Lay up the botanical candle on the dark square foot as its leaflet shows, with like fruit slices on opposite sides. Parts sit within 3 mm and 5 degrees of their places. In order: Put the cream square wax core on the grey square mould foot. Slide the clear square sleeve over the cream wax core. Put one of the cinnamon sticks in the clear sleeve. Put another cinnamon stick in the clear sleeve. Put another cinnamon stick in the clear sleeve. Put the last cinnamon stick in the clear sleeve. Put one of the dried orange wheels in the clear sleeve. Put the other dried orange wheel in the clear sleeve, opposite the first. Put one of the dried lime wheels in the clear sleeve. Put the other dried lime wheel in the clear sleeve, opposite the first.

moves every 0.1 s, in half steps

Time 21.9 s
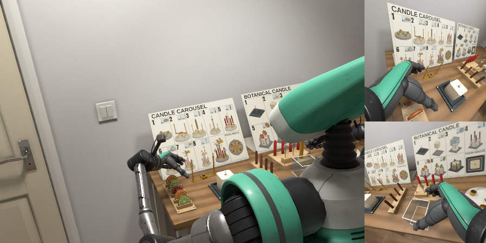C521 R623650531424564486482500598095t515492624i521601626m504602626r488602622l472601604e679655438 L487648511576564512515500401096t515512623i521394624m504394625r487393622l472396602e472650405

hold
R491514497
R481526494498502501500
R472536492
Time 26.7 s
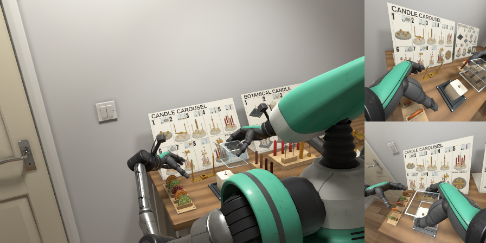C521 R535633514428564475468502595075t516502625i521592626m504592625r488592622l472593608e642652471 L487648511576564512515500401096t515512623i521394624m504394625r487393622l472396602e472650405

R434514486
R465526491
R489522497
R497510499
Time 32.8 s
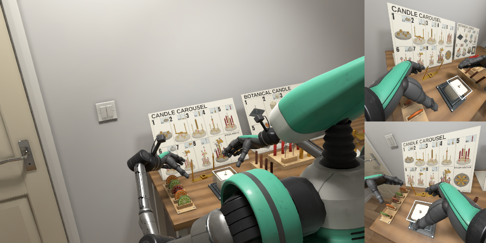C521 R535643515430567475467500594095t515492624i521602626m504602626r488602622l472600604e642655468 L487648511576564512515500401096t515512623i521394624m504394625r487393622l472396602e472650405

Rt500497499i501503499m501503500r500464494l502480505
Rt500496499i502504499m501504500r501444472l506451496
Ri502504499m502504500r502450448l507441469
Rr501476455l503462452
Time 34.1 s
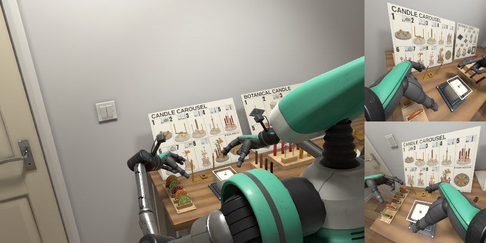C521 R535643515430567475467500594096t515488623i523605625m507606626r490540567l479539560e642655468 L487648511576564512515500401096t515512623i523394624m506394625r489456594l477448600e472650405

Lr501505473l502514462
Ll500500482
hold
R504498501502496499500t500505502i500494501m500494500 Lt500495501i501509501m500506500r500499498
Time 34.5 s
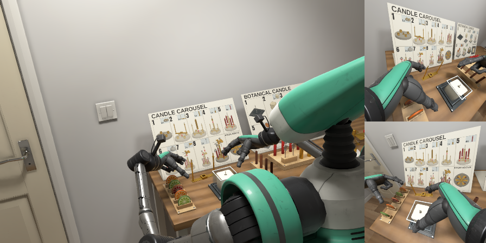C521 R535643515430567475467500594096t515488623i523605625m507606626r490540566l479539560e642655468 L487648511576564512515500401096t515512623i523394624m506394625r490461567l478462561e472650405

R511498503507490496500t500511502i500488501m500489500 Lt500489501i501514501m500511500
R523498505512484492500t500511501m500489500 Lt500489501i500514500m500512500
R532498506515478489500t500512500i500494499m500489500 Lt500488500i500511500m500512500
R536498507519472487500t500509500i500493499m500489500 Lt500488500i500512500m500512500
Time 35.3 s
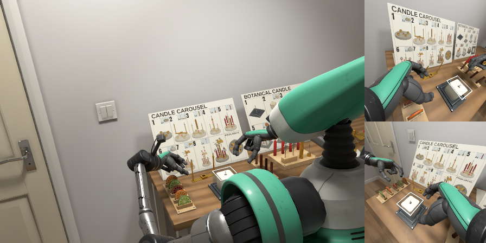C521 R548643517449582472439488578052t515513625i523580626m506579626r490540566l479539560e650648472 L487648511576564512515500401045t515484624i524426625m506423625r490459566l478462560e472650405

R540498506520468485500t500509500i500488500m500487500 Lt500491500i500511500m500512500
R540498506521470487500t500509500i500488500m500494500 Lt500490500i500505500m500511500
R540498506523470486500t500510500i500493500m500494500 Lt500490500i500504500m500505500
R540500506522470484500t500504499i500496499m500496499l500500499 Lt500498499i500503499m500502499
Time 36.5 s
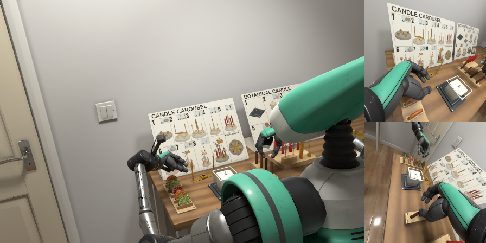C521 R573646521489599494402490519021t515529624i524565625m506565625r490540566l478539560e659639474 L487648511576564512515500401015t515468624i524438625m506438625r490460566l479461560e472650405

R524514502511482490500
R513510502508490493500
R506506500
hold
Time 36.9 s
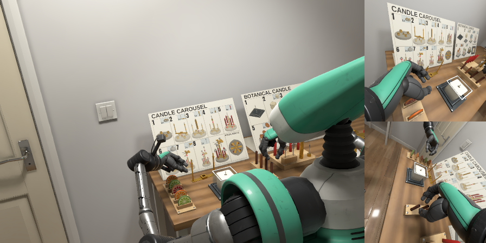C521 R576649522494600499401494510021t515529624i524565625m506565625r490540566l478539560e660638474 L487648511576564512515500401016t515469624i524438625m506438625r490460566l479461560e472650405

hold
hold
R497514499
R497528497499498503500
R496536495
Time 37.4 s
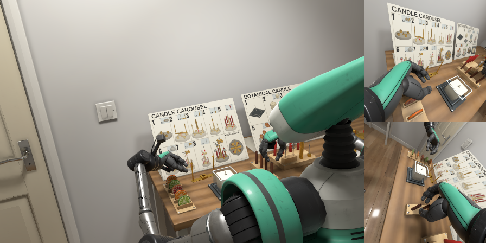C521 R576651522494600499401494510021t515529624i524565625m506565625r490540566l478539560e660639473 L487648511576564512515500401016t515469624i524438625m506438625r490460566l479461560e472650405

R499530498
R499518498
hold
hold
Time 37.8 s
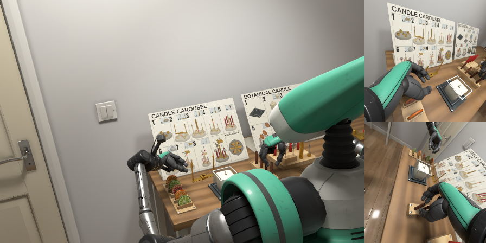C521 R576656521493600499401493509021t515529624i524565625m506565625r490540566l478539560e661641472 L487648511576564512515500401016t515469624i524438625m506438625r490460566l479461560e472650405

hold
Rt500505500i500496500m500495500
hold
Rt500505500i500496500m500494500
Rt500505500i500495500m500494500
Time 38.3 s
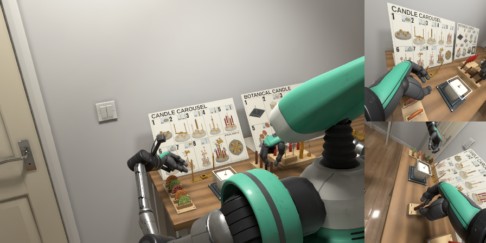C521 R576656521493600499401493510012t515533624i524561625m506560626r490540566l478539560e661641472 L487648511576564512515500401016t515469624i524438625m506438625r490460566l479461560e472650405

Rt500504500m500495500
Rt500504500i500495500m500494500
Rt500505500i500495500m500494500
Rt500500499i500497500m500498500
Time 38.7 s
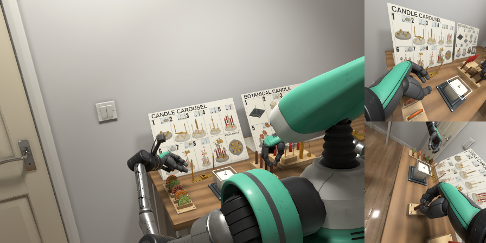C521 R576656521493600499401493510003t515537625i524557626m506553626r490540566l478539560e661641472 L487648511576564512515500401016t515469624i524438625m506438625r490460566l479461560e472650405

R500500500t500505498i499498499m500499498r500500499l500500499
Rt501507497m500499498r500500497l501500497
R500490500t501508498i499498499m500498499
R500470500t501506499i499497499r500500497
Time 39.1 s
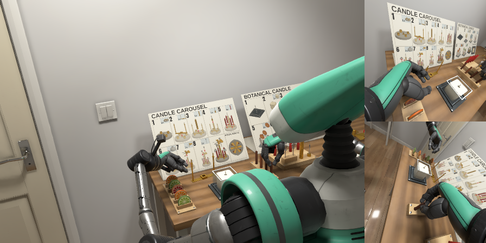C521 R576655521493600499401493510002t515538624i524557626m506553625r490540564l479539557e661641472 L487648511576564512515500401016t515469624i524438625m506438625r490460566l479461560e472650405

R500446500i499496498r500500497l500500498
R497428499i499495498l500500498
R487418498
R465414497r500501498l500501498
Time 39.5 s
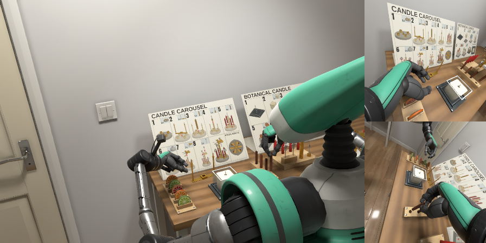C521 R575642521493600499401493510002t515538624i524557625m506552625r490540561l479539555e658636476 L487648511576564512515500401016t515469624i524438625m506438625r490460566l479461560e472650405

R439422495
R415442493
R401462493e424470532
R394474491i499496499m500499499
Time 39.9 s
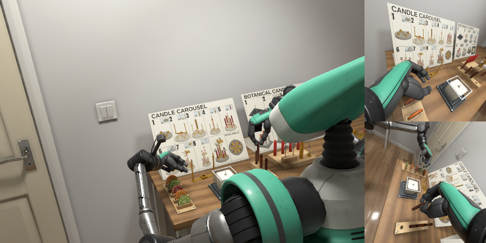C521 R560630520493600498401493509001t515538624i524557625m506552625r490541560l478540554e644630483 L487648511576564512515500401016t515469624i524438625m506438625r490460566l479461560e472650405

R394482491
R391492490r500501499
R391502490
R392510492
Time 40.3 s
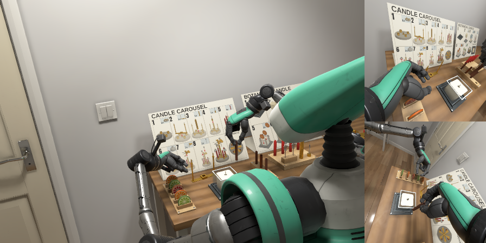C521 R538628519494600498401494509001t515538624i524557626m506552625r490542559l478540554e628625486 L487648511576564512515500401016t515469624i524438625m506438625r490460566l479461560e472650405

R398516492
R411520494
R435526494503502501500
R463532498
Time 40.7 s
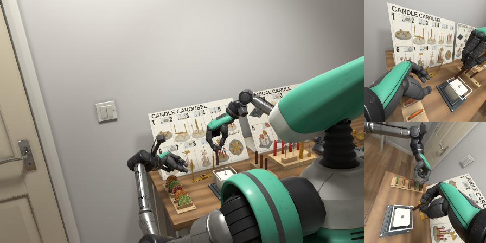C521 R520632517494600498401494509001t515538624i524557626m506552625r490542559l478540554e614623485 L487648511576564512515500401016t515469624i524438625m506438625r490460566l479461560e472650405

R485528501
hold
hold
R502500499
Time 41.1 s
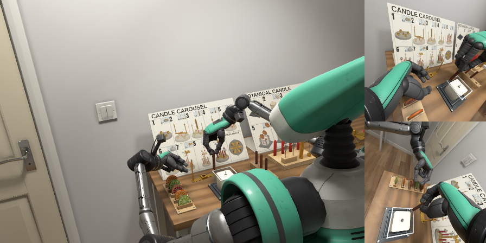C521 R518636517493600499401493510001t515538624i524557626m506552625r490542559l478540554e613625484 L487648511576564512515500401016t515469624i524438625m506438625r490460566l479461560e472650405

Ri499495498m500500501
hold
R503504501496500499500
R503506501494500500500t500504499i499496499r500500501
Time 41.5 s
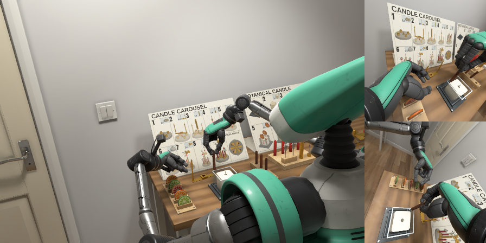C521 R519636517493600498401493510001t515538624i524557625m506552626r490542559l478540554e613625484 L487648511576564512515500401016t515469624i524438625m506438625r490460566l479461560e472650405

R503508503491500499500l500500501
R503506501
R503506501496500499500
R500508500
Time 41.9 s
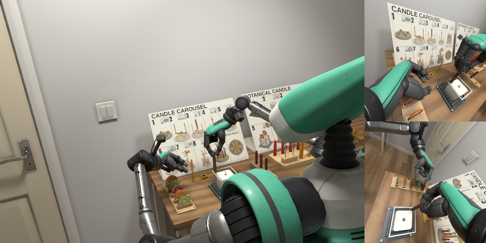C521 R519637517494600494401494510002t515538625i524557626m506553626r490542560l478540554e613625484 L487648511576564512515500401016t515469624i524438625m506438625r490460566l479461560e472650405

R499510503
R496508501
R496508501
R498508501
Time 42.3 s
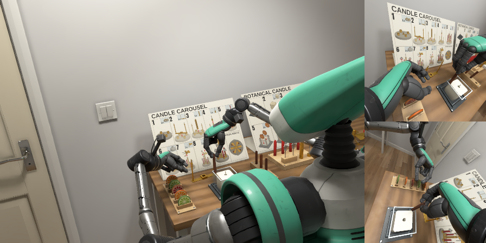C521 R519639518494600493401495510002t515538625i524557626m506553626r490542560l478540554e612626484 L487648511576564512515500401016t515469624i524438625m506438625r490460566l479461560e472650405

R502514499
R503520497
R503532497
R502542499
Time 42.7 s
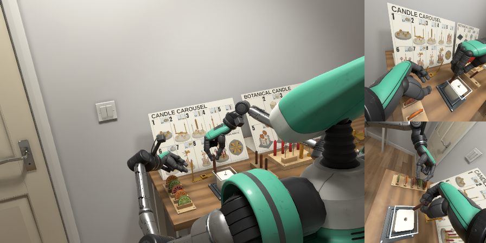C521 R519643517494600493401494510001t514538624i524557626m506552626r490542560l478540554e613628483 L487648511576564512515500401016t515469624i524438625m506438625r490460566l479461560e472650405

R502546499
R500546500t502505498m500500499
R500538500i499495498
R500530500
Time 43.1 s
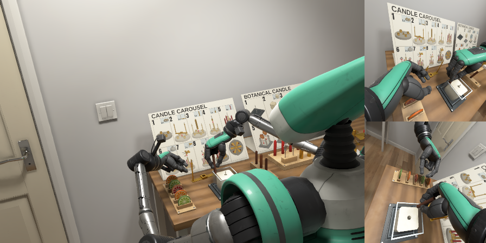C521 R519652518494600493401494510001t515539624i524557626m506552625r490542560l478540554e615632482 L487648511576564512515500401016t515469624i524438625m506438625r490460566l479461560e472650405

R502520499l501500499
R500510500m500499500r500500499
R500504500t502503499i499496499
hold
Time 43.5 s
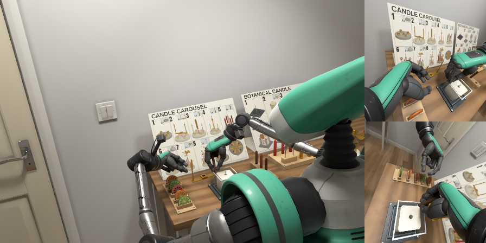C521 R519654518494600493401494510001t515539624i524557625m506552625r490542559l479540554e615634482 L487648511576564512515500401016t515469624i524438625m506438625r490460566l479461560e472650405

Rr500500501l500500501
Ri499495498m500501500
hold
Rt500502500i499497499m500501500
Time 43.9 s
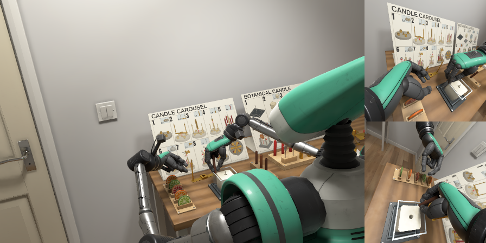C521 R519654518494600493401495510001t515539624i524557625m506552625r490542560l479540554e615634481 L487648511576564512515500401016t515469624i524438625m506438625r490460566l479461560e472650405

Rt500501500i500500501m500499500r500500499l500500499
Rt500499500i500501500m500501500
Rt500498500i500502500m500502500
Rt500497499i500502499m500503500
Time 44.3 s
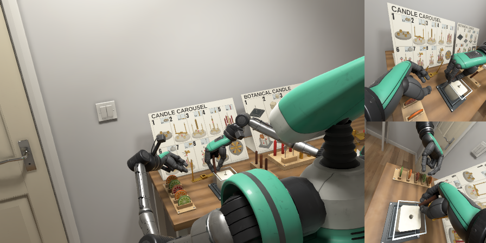C521 R519654518494600493401495510004t515537624i525559626m506553625r490542559l479540554e615634481 L487648511576564512515500401016t515469624i524438625m506438625r490460566l479461560e472650405

Rt500497500i500503500m500503500
Rt500493500i500506500m500510500r500500502l500500502
Ri499505500m500510500r499500503l501498503
Ri499503500r499501503
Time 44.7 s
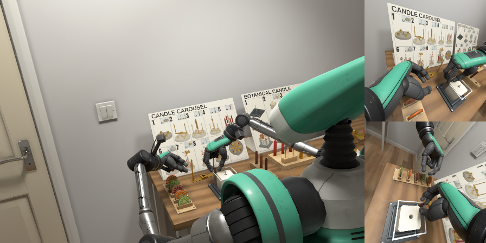C521 R519654518494600493401495510017t515531624i524565626m506562625r490542561l479540555e615634481 L487648511576564512515500401016t515469624i524438625m506438625r490460566l479461560e472650405

Rr500500502l501499503
R500488500t500499501r500500502l500500502
R502468499
R518452502t500499500r500500502l500500501e513476513
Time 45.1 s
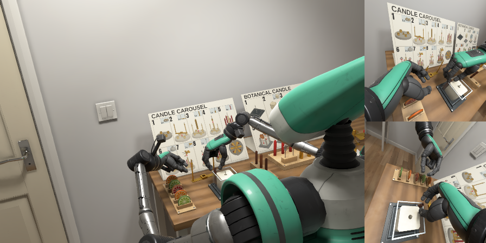C521 R519652518494600493401495510021t515529625i524565626m506565625r490542564l479538558e615633482 L487648511576564512515500401016t515469624i524438625m506438625r490460566l479461560e472650405

R546448510502498499500r500499501l500500501
R578462518r500499501
R599480524503500501500r500499501l500501501
R610498526503500501500
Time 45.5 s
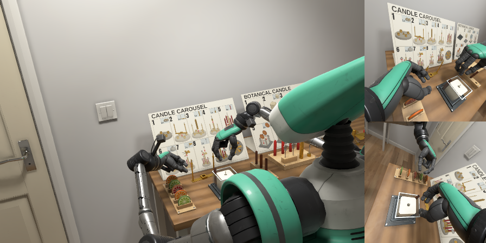C521 R532644521494600495401494510022t515529624i524565626m506565625r490541565l479539559e625631484 L487648511576564512515500401016t515469624i524438625m506438625r490460566l479461560e472650405

R613506528502500499500r500499501
R612506526502500499500
R610504526502500499500
R609506524504498499500
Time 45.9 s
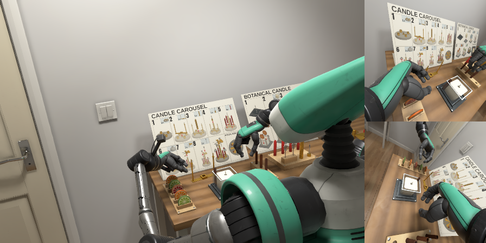C521 R554645526493600497401493510022t515529624i524565626m506565625r490540566l478539560e641634482 L487648511576564512515500401016t515469624i524438625m506438625r490460566l479461560e472650405

R608510525
R587522521
R558538514
R527548506
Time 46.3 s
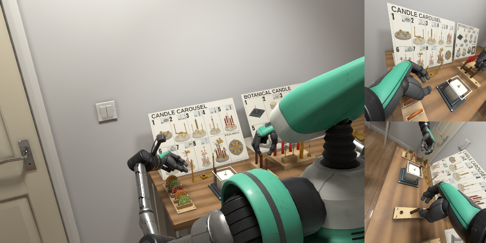C521 R571649530493600499401493509022t515529624i524565626m506565625r490540566l478539560e653636478 L487647511576564512515500401016t515469624i524438625m506438625r490460566l479461560e472650405

R509544501
R500530500502500499500
hold
hold
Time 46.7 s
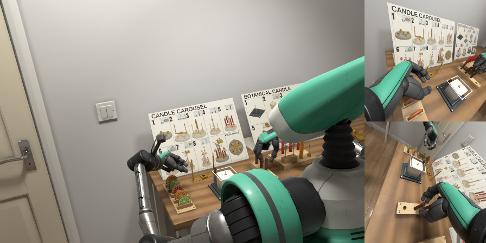C521 R573656531494600499401494509022t515529624i524565626m506565625r490540566l478539560e654639476 L487648511576564512515500401016t515469624i524438625m506438625r490460566l479461560e472650405

hold
Rt500502500i500496499m500498500
Rt500504500i500494499m500496500
Ri500494500m500496500
Rt500504500m500496500
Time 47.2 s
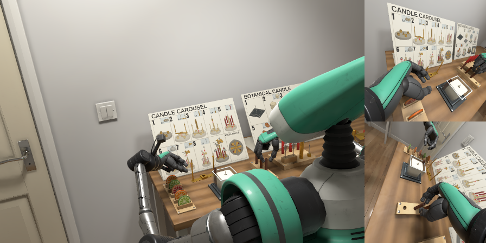C521 R573656531494600499401494509014t515532624i524560625m506562625r490540566l478539560e654639476 L487648511576564512515500401016t515469624i524438625m506438625r490460566l479461560e472650405

Rt500503500i500496500m500496500
Rt500503500i500495500m500496500
Rt500504500i500495500m500495500
Rt500504500i500495500m500495500
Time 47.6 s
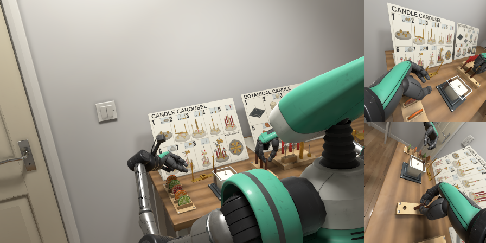C521 R573656531494600499401494509006t515535624i524555626m506557625r490540566l479539560e654638476 L487648511576564512515500401016t515469624i524438625m506438625r490460566l479461560e472650405

Rt500504500i500495500m500495500
Rt500502499i500498499m500499499
R502498499t500506498i499498498m500499498r500500497l500500498
R502482499l501500497
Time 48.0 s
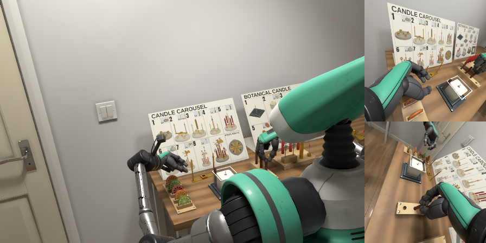C521 R573656531494600499401494509003t515536624i524553625m506556625r490540565l478539559e654638476 L487648511576564512515500401016t515469624i524438625m506438625r490460566l479461560e472650405

R500460500t501507498i499497499m500496499r500500497
R497436499r500500497l501501498
R495424497r500500497l500500498e492466520
R481416487
